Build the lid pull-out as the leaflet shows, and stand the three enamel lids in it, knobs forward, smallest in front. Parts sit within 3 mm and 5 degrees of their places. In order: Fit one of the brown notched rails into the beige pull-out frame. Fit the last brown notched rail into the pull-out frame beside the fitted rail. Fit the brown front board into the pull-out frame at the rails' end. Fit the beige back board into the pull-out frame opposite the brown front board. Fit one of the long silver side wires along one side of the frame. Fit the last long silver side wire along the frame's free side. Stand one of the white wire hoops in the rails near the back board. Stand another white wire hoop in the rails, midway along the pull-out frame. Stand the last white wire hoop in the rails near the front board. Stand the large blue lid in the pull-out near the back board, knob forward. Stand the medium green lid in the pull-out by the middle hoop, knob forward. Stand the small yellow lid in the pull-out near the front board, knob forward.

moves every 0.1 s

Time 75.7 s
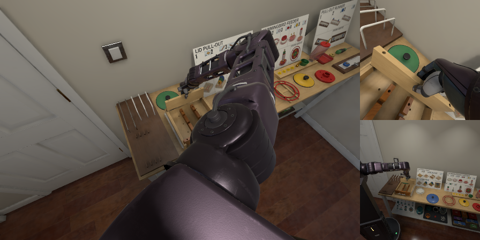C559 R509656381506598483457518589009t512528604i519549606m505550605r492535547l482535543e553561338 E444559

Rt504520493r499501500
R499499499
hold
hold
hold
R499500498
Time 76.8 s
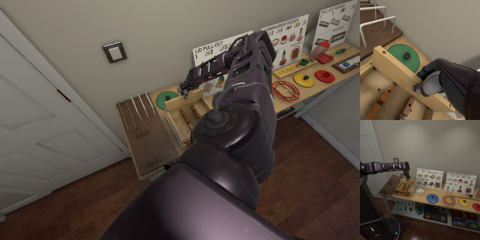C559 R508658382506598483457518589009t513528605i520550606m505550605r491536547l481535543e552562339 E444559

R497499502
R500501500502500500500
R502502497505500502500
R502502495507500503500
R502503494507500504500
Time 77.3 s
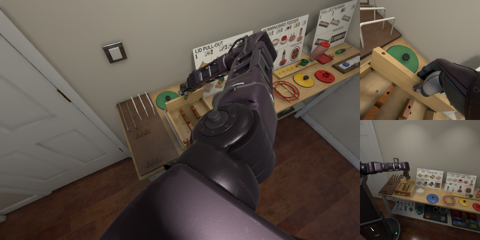C559 R509659382504599490456510589009t512528605i519550606m505550605r491536547l481535543e553562338 E444559

R501504494506500503500
R501504494506500503500
R500505496504500502500
R500505498502500502500
R500505499501500501500
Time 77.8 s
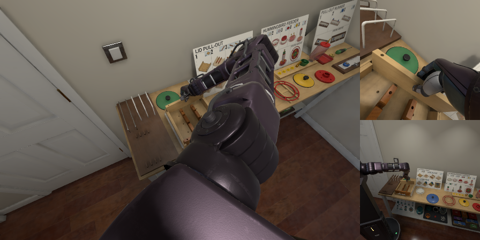C559 R509661380499600497456502590009t513528605i519550606m505550605r491536547l481535543e554564338 E444559

R501506498
R501506499501500500500
R502506499502500500500
R502505499
R500498499500500500500
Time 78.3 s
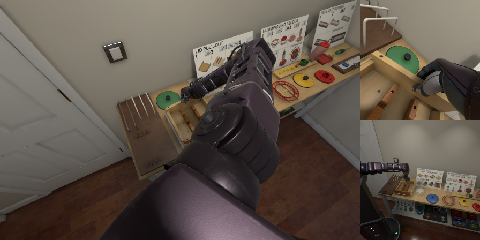C559 R509664380499600499456500590009t513528605i520549606m505550605r491536547l481535543e554566338 E444559

R501498500
hold
hold
hold
R501499500
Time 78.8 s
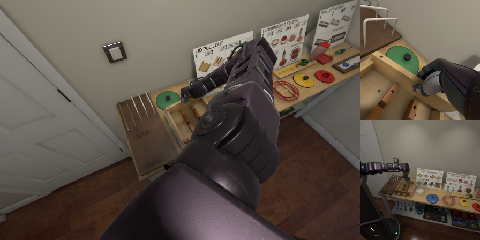C559 R509663380499600498456501590009t514528605i520550606m505550605r491536547l481535543e554565337 E444559

Rt501520492i499489496
R501496500500501501500
R501493500500500503500
R502491499499500505500
R502491499498500506500
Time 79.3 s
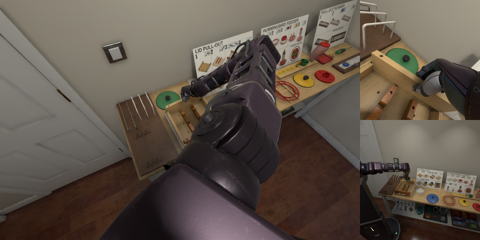C559 R510661380494600497456500590009t513528605i521549606m505550605r491536547l481535543e555564337 E444559

R501491500497500506500
R501492501497500506500
R500494500498500504500
hold
hold
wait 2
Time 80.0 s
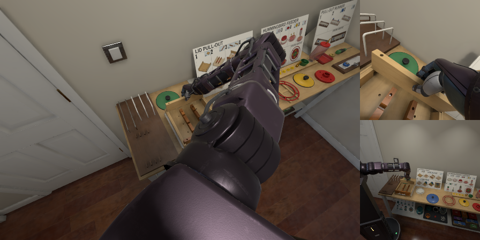C559 R510659380487599494456500590009t513528605i521549606m505550605r491536547l481535543e557562336 E444559

hold
hold
hold
R498499499
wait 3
R500500499
R500503500501499502500
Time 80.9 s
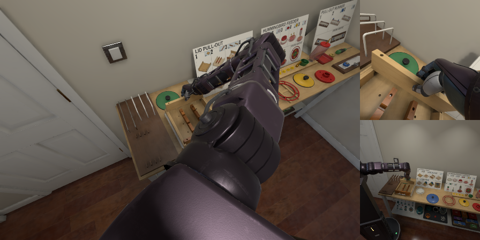C559 R510659380487599494456500590009t513528605i521549606m505550605r491536547l481535543e557562336 E444559

R500505500
R500505499
R499504499
R499505499500500500500
R499505499
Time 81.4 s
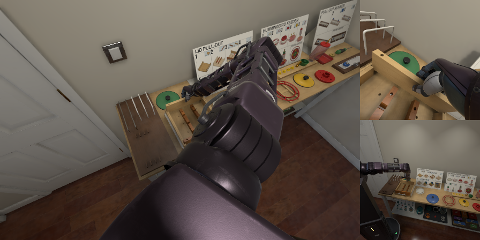C559 R510662380485599494455498589009t513528605i521549606m505550605r491536547l481535543e556565336 E444559

R499505499
R499505499
R499505500
R499504500
R499505499
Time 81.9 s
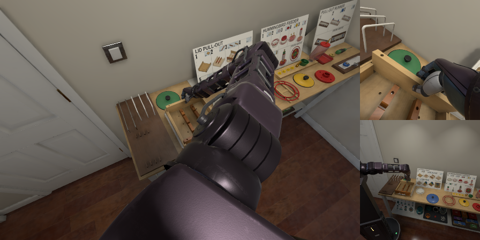C559 R510665380485599494455499589009t513528605i521549606m505550605r491536547l481535543e555568336 E444559

R499505499
R499505499
R499505499
R499505499
R499504499
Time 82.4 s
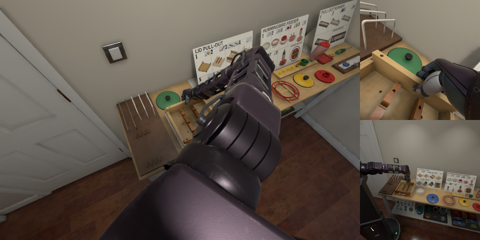C559 R510668380485599494455499590009t513528605i521549606m505550605r491536547l481535543e554571335 E444559

hold
R499501499
hold
hold
R499499500
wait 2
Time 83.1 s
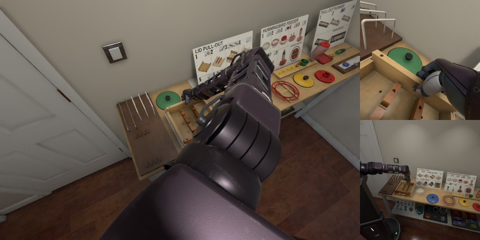C559 R510668380485599494455498589009t513528605i521549606m505550605r491536547l481535543e554571336 E444559

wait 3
R499500499t500510497i498494498m500496498
Rt500501500i500499500m500499500
Rt500498500i500502500m500502500
Rt500496500i500504500m500504500
Rt500492499i500510499m500509499r500500501l500500501
Rm500508500r500500503l501498503
Rt499496500i499505500m500505500r500499504l500499503
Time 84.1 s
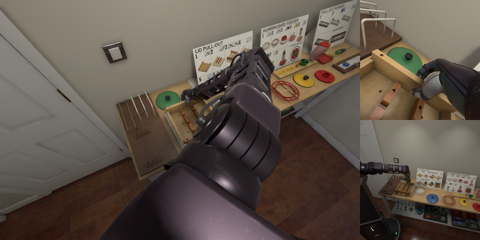C559 R510669380485599494455499589027t513519604i521559605m505559605r491536549l482534545e554571335 E444559

Ri499501500r501497504l501498504
Rr500498504l500499503
Rt500501500r500499504l501499502
Rr500500502l500500501
Rr500500502l500500501
Rr500500501l500500501
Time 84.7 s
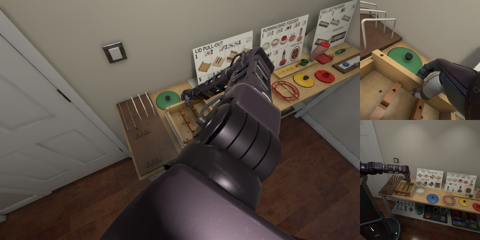C559 R510669380485599494455499589027t513520605i520559605m505559605r492533555l482533549e554571335 E444559

R498495499
R495476500500499500500
R490457500501497499500
R478451499504490497500
R465455498507482494500
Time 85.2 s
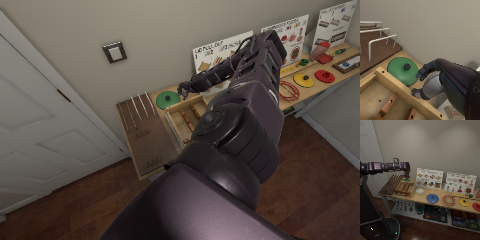C559 R504653380488599497447496585027t513520605i520559605m505559605r492534556l482533550e557560337 E444559

R457459498508477493500
R455461498508476493500
R455462498508476492500
R455463497508476493500
R452466497506474494500
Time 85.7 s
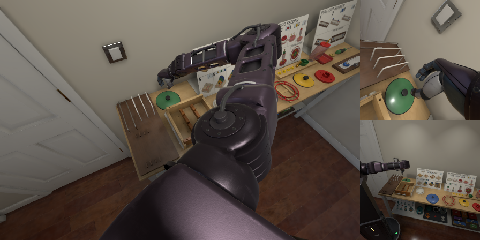C559 R481633380500600509417495556027t513520605i520559605m505559605r492534556l482533550e554557338 E444559

R451471498503474495500
R448477499499473497500
R446481500496472499500
R445482500494471499500
R446482499494471500500
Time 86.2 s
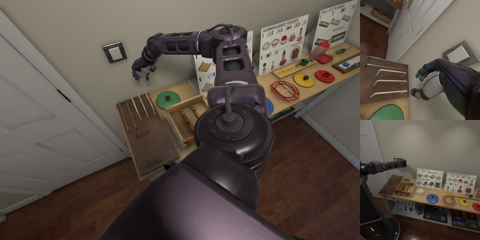C559 R455622380501600504401500510027t513520605i520559605m505559605r492534556l482533550e536561344 E444559

R455485498495476500500
R468490498497483500500
R483494498499491500500
R495497498500496500500
hold
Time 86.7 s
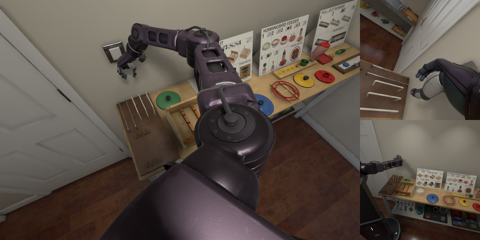C559 R444619380500600500401500489027t513520605i520559605m505559605r492534556l482533550e518563345 E444559

hold
hold
hold
hold
R501499498
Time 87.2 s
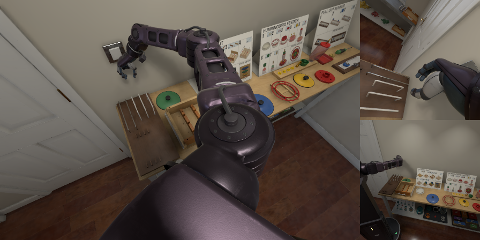C559 R444619380500600500401500489027t513520605i520559605m505559605r492534556l482533550e518563345 E444559

hold
hold
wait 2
Rt500497500i500504501m500501500r500500501
Rt500488501i499514502m500509501r500498510l501498505
Rt500478501i498521501m499520502r499507531l501500522
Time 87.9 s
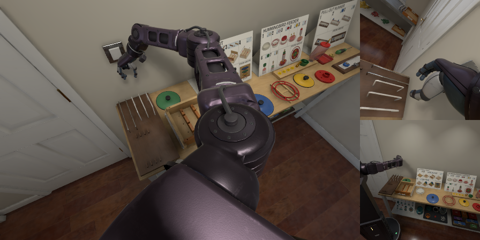C559 R444619379500600500401500489042t513512605i520569607m505565606r492532562l483531553e518563345 E444559

Rt500475499i498524498m498524501r497535544l498521539
Rt500482497m498521499r498557533l493550532
Ri499508498r499544514l494552512
Rt500496499r500524500l497531497
Rr500509499l500513495
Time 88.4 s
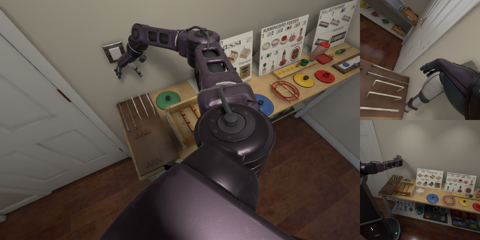C559 R444619379500600500401500489080t512490603i518589604m503590606r489587603l477583588e518563345 E444559

Rr500505499 B500499501
Rl500503498 B497495509
B492488524
B486480542
B482472556
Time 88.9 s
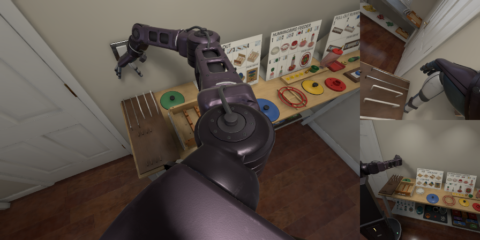C559 R445619380500600500401500489080t512490603i517589604m503590606r489590602l477587586e520563345 E444559

B479467564
B478465568
B479466566
B482470558
B485476547
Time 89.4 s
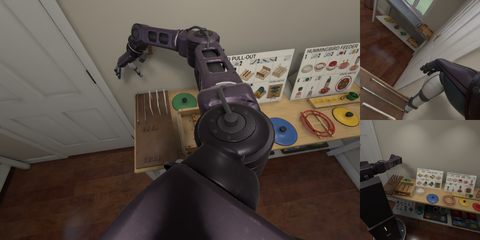C559 R444619379500600500401500489080t512490603i517589604m503590606r489590602l477588585e518563344 E444559

B490485532
hold
hold
hold
R499501499 B500500501
